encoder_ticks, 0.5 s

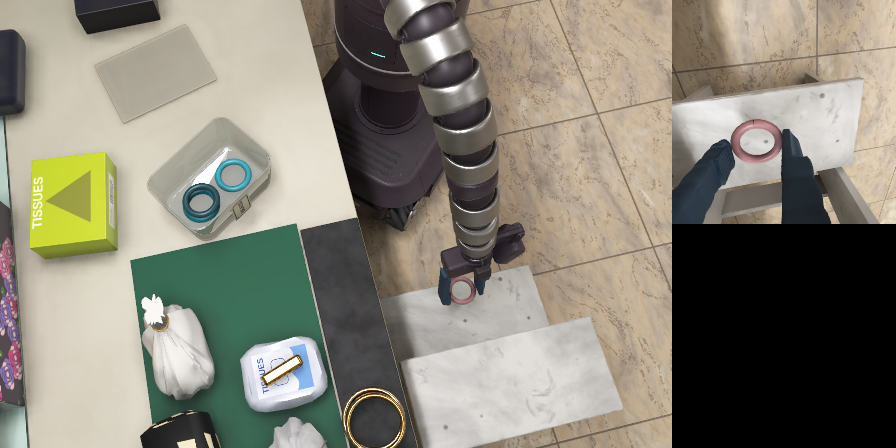R joints -25 33 -17 16 -3 2 11, 386 449 340, 6 23 -97, -75 65 11, 66. Torso joints 24. Camera 893 409 1876, -29 -19 -94, -53 85 -1
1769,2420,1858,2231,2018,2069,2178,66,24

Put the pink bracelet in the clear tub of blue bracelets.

1999,2382,1682,2239,2240,2087,2067,50,24
